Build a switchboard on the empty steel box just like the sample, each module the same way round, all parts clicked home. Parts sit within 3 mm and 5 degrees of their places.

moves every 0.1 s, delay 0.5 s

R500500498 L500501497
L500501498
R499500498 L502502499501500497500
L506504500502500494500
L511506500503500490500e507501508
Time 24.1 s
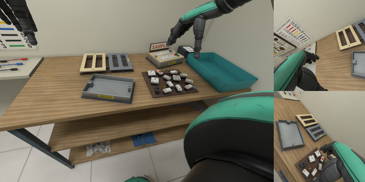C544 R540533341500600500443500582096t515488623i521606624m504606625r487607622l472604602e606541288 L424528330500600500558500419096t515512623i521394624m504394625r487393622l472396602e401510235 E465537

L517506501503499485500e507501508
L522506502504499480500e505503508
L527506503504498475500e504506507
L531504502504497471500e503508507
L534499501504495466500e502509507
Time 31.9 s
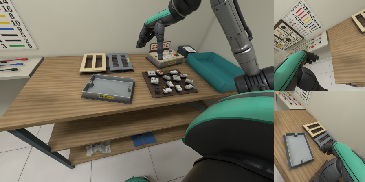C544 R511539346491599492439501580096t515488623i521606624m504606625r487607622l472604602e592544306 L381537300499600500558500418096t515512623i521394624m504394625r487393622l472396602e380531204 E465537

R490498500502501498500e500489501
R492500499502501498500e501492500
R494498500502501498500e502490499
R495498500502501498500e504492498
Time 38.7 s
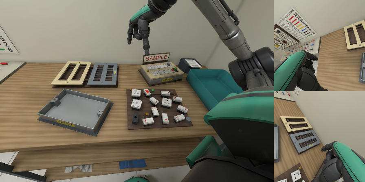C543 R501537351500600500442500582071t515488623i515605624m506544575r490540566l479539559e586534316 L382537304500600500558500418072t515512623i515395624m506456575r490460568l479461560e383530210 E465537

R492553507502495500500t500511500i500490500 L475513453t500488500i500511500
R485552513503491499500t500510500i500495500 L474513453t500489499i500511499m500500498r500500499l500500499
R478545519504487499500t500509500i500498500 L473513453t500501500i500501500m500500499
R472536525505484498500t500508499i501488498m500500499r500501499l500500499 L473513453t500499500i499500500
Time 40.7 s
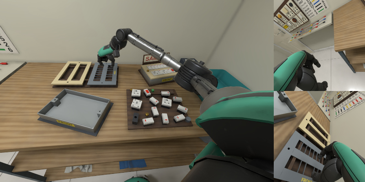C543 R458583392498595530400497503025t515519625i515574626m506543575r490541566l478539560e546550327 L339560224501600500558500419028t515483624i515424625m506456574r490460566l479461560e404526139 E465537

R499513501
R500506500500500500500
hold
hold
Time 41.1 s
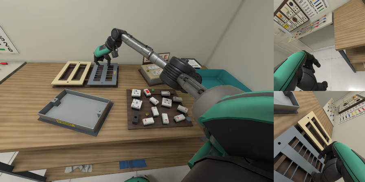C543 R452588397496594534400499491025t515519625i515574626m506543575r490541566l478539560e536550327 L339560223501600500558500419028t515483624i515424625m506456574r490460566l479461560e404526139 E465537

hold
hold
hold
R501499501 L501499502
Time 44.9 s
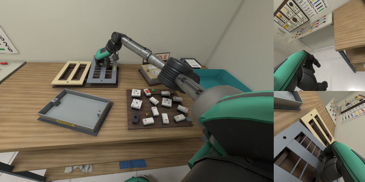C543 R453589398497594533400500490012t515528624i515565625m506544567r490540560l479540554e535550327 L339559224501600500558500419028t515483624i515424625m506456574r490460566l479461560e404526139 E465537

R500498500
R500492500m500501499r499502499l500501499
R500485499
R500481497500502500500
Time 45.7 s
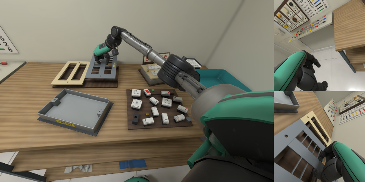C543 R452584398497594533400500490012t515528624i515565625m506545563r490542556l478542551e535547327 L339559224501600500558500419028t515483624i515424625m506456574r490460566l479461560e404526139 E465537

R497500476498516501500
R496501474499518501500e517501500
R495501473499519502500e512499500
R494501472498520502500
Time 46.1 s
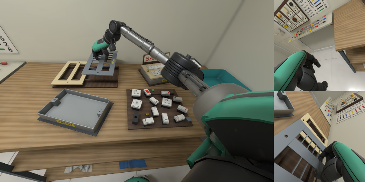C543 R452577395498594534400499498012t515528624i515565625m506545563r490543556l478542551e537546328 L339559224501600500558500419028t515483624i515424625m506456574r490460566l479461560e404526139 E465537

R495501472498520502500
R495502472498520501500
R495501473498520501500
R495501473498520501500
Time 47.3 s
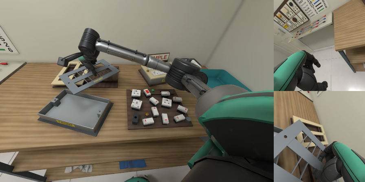C543 R447579362516596521432496573012t515528624i515565625m506545563r490543556l478542551e540550327 L339560224501600500558500419028t515483624i515424625m506456574r490460566l479461560e403526139 E465537

R495501473498519501500
R495501473498519501500
R496501473498520501500e475501492
R496501473498520501500e478481497
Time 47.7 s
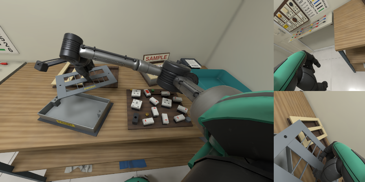C543 R445580350519597514455496589012t515528624i515565625m506545563r490543556l478542551e531551326 L339559224501600500558500419028t515483624i515424625m506456574r490460566l479461560e403526139 E465537

R496501473498519501500e479462500
R497502475499519500500e481455499
R497503476499519501500e479462495
R497507479499516501500e483476494
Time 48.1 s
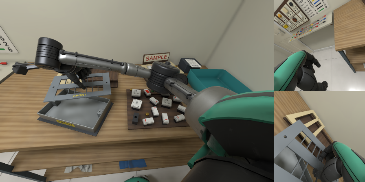C543 R443581339519598506481497598012t515528624i515565625m506545563r490543556l478542551e521552323 L339559224501600500558500419028t515483624i515424625m506456574r490460566l479461560e404526139 E465537

R498512483498513501500e486490494
R499514490498508500500e492497496
R500513495499504500500e496499498
R501508499e499500499
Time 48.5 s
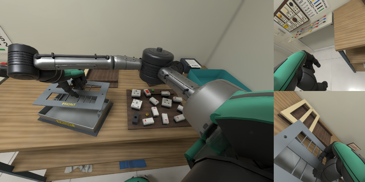C543 R441582328519598500509498600012t515528624i515565625m506545563r490543556l478542551e513538322 L339559224501600500558500419028t515483624i515424625m506456574r490460566l479461560e403526139 E465537

hold
R500499500
R500500499
hold
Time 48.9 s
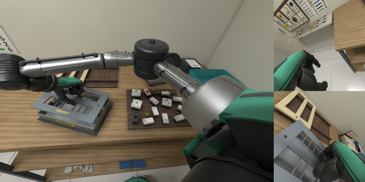C543 R441587323518598496521500598012t515528624i515565625m506545563r490543556l478542551e510535321 L339559224501600500558500419028t515483624i515424625m506456574r490460566l479461560e404526139 E465537

hold
R499500500
R499500500500500499500t501524492e495494498
R499501500500500497500e494491497
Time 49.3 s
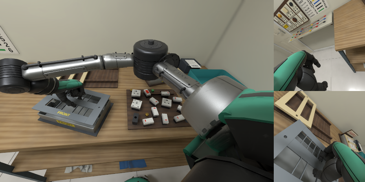C543 R441589323518598496522500598012t515528624i515565625m506545563r490543556l478542551e509535321 L339560224501600500558500419028t515483624i515424625m506456574r490460566l479461560e403526139 E465537

R498501501500500497500e492491496
R498501501500501497500e494493496
Re495493497
hold
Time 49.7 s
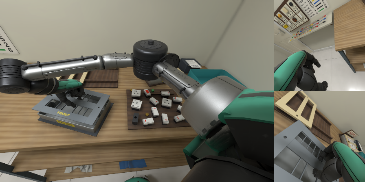C543 R441589323518598496521500598012t515528624i515565625m506545563r490543556l478542551e509535320 L339560224501600500558500419028t515483624i515424625m506456574r490460566l479461560e403526139 E465537

R500501500
R500504500
R501508500e498498499
R501509500e499495499
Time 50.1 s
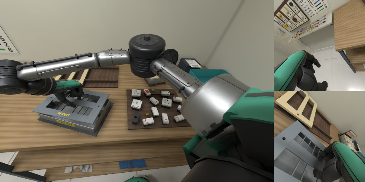C543 R440589323522597496522499598012t514528624i515565625m506545563r490543556l478542551e507532319 L339559224501600500558500419028t515483624i515424625m506456574r490460566l479461560e404526139 E465537

R500508500e497494498
R500506500e497495498
R500505500e499496499
hold
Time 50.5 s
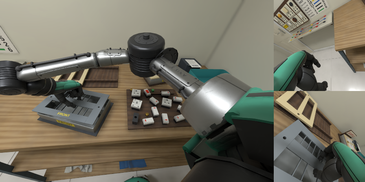C543 R440590323522597496522499597012t514528624i515565625m506545563r490543556l478542551e506531318 L339559224501600500558500419028t515483624i515424625m506456574r490460566l479461560e404526139 E465537

hold
hold
R501496500t504524492
R501490500
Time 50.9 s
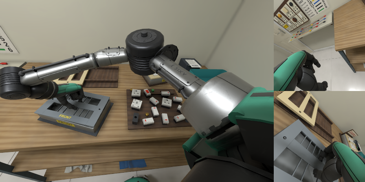C543 R440594323522597496522499597012t513528624i515565625m506545563r490543556l478542551e505529318 L339559224501600500558500419028t515483624i515424625m506456574r490460566l479461560e404526139 E465537

R500487500
R500487500
R500491499
hold
hold
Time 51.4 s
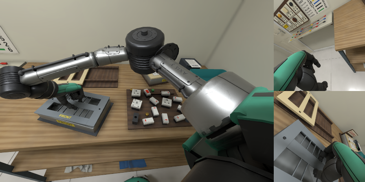C543 R440593323522597496522499597012t514528624i515566625m506545563r490543556l478542551e505528318 L339559224501600500558500419028t515483624i515424625m506456574r490460566l479461560e404526139 E465537

hold
R501500500501500499500
R501502500501501499500
R500506500
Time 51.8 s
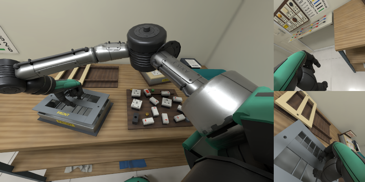C543 R440589323522598496522499597012t515528624i515565625m506545563r490543556l478542551e506526318 L339559224501600500558500419028t515483624i515424625m506456574r490460566l479461560e404526139 E465537

R500509500
R500510500
R500508500
R500506500
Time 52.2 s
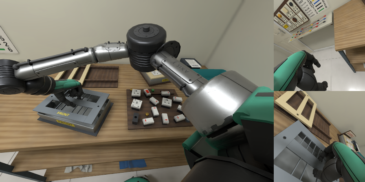C543 R440589323523597497522498597012t515528624i515565625m506545563r490543556l478542551e506526318 L339559224501600500558500419028t515483624i515424625m506456574r490460566l479461560e404526139 E465537

R501504500
R501502500
hold
hold
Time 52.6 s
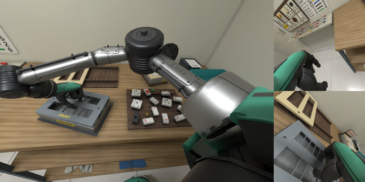C543 R440593323523597497523498597012t515528624i515565625m506545563r490543556l478542551e505529317 L339559224501600500558500419028t515483624i515424625m506456574r490460566l479461560e404526139 E465537

R500500500t502519494i503481494
Rt501506499i501494499
Rt500499500i500501500
Rt500499500i500501500
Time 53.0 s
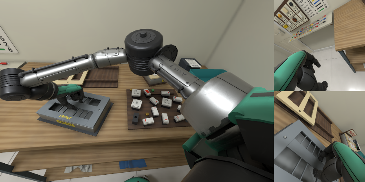C543 R440594323523597497523498597012t515528624i515565625m506545563r490543556l478542551e505529318 L339559224501600500558500419028t515483624i515424625m506456574r490460566l479461560e404526139 E465537

Rt500498500i500501500
Rt500498500i500502500
Rt500494500i500505500m500499502r500499501l500499501
Rt500494500i500507500m500499505r500499502l500500503
Ri500504500m500500506r500498506l500499504
Rm500500506r500499504l501497504
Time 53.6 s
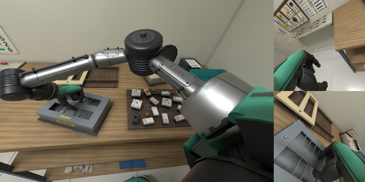C543 R440594323523597497523498597016t515526624i515568625m506545563r490543556l478542551e505529317 L339559224501600500558500419028t515483624i515424625m506456574r490460566l479461560e404526139 E465537

R500499500m500500506r501497504l501498505 L501500501
R500496500m500499505r501498503l501500503 L504501506500501500500
R500492500m500500502r500499503l500501503 L509502513500503500500
R501490500m500500502l500500502 L515504522500505500500
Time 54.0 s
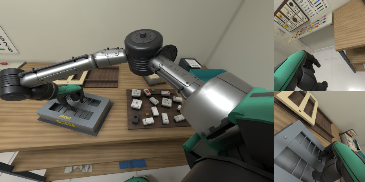C543 R440594323523597497523498597024t514520624i515574625m506544566r490542557l478542553e505529318 L339559224501600500558500419028t515483624i515424625m506456574r490460566l479461560e404526139 E465537

R501490500 L521506531500507499500
R501491500r500501501e501492500 L526507538500509499500
R501492500500500501500r500501501 L529508542500510499500
R502494499r500501501l501500500 L530508544501510499500
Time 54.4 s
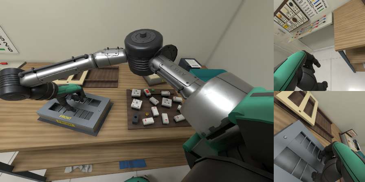C543 R440594323523597497523498597025t514519624i515574625m507544573r490539563l478539558e505529318 L340560225501600500558500418028t515483624i515424625m506456574r490460566l479461560e403526140 E465537

R504494499501500501500e504491501 L531509545501510499500
R505495499501500502500r500500501e505488501 L531508545501510499500
R506496499e508488502 L531508544500510499500
R508498499500500503500e509489503 L530508544500510499500
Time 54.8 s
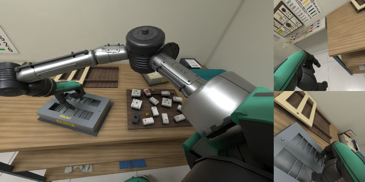C543 R440590323523597497523498597025t514519624i515574625m507544574r490539564l478539559e505527318 L347562237502600500550499413028t515483624i515424625m506456574r490460566l479461560e399527144 E465537

R510499498500500503500e511490504 L530509544501510499500
R513499498501500504500e514489505 L530509545501510499500
R515498497501500505500e516491506 L530508545501511499500
R519498496501500506500e522491508 L531508544500511499500
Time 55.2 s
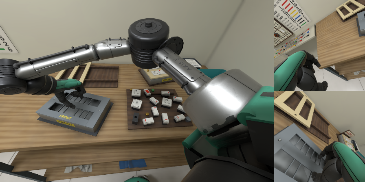C543 R442588323521598498523497597025t514519624i515574625m507544574r490540566l479539560e507523318 L360565255503600500537499407028t515483624i515424625m506456574r490460566l479461560e392531153 E465537

R522499495501500508500 L530508544501510499500
R524499495501500508500 L531509544501510499500e495509543
R523499495501500507500 L530508544501510499500e498507544
R521498496501500507500 L531508544501510499500e501507545
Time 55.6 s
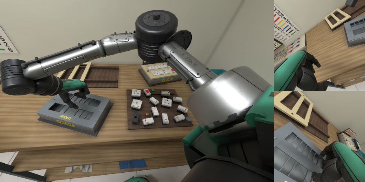C543 R446587322515599499523498597025t514519624i515574625m507544574r490540566l479539560e513518321 L374570276505600500521499402028t515483624i515424625m506456574r490460566l479461560e384539172 E465537

R520499496501500507500 L530509544501510499500
R516500497501500505500 L530509544501510499500
R511500497500500503500 L530509544501510499500
R508500498500500502500 L527507540501509499500
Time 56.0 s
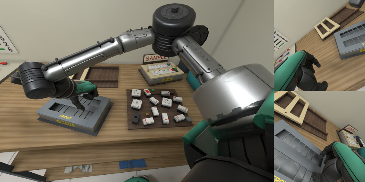C543 R453587320505600500523498597025t514519624i515574625m507544574r490540566l479539560e522516323 L384573292506600499508499400028t515483624i515424625m506456574r490460566l479461560e381542186 E465537

R507500498500500502500 L524507536501508499500
R506501499500500502500 L519507528501506500500
R505501499500500502500 L516510522501505500500
R504502499 L510515515501503500500
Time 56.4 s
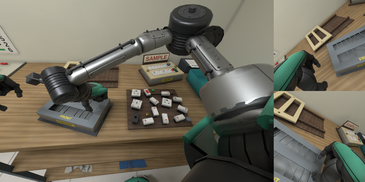C543 R461587319496600502523499597025t514519624i515574625m507544574r490540566l479539560e532516326 L396577310508600498494499400028t515483624i515424625m506456574r490460566l479461560e383546205 E465537

R503503499501500501500 L506520509
R502504499 L503519504501501500500e502505502
R502504499 L501515501
L499508500
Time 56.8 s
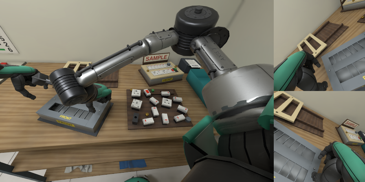C543 R464587318493600502523500597025t514519624i515574625m507544574r490540566l479539560e535516326 L407580325509600498482499402028t515483624i515424625m506456574r490460566l479461560e388548221 E465537

hold
hold
hold
R499505499499500501500 L501506499499500500500
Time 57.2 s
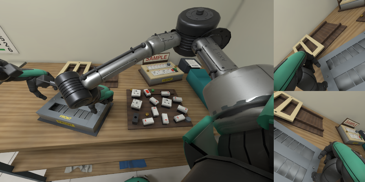C543 R465588318491600503523499597025t514519624i515574625m507544574r490540566l479539560e537517327 L410587330509600498478500402028t515483624i515424625m506456574r490460566l479461560e391550225 E465537

R498511498 L502512498
R499513498 L502514498
R500511499 L501511499
R500510499 L500510499
R500513500t501500500 L500514500i500499500
